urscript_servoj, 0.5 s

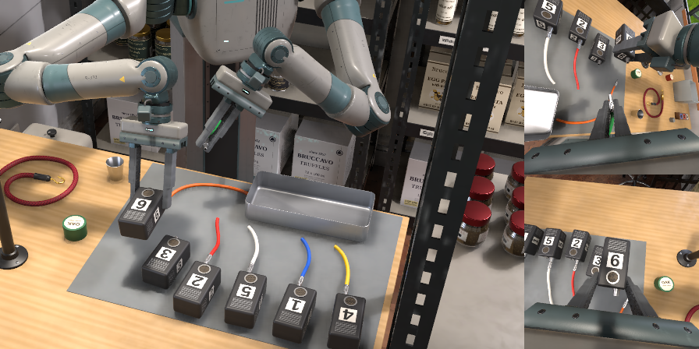R joints 74 66 -65 126 66 -101 -86, 564 -407 131, 36 -20 -91, -63 -77 -8, 60. L joints 61 -6 -54 110 -120 96 75, 462 -250 165, 5 -61 -79, -34 -75 56, 9. Torso joints 607. Camera 1756 -732 1174, -71 34 -62, 40 91 4
servoj([1.2953, 1.1441, -1.1359, 2.1946, 1.1522, -1.7543, -1.4970]) # right
rq_move(136) # right
servoj([1.0572, -0.1113, -0.9452, 1.9113, -2.0859, 1.6712, 1.3042]) # left
rq_move(236) # left
set_torso([0.607])

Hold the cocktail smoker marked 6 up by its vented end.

servoj([1.1714, 1.2162, -1.2048, 2.1851, 1.0043, -1.7115, -1.4368]) # right
rq_move(152) # right
rq_move(254) # left
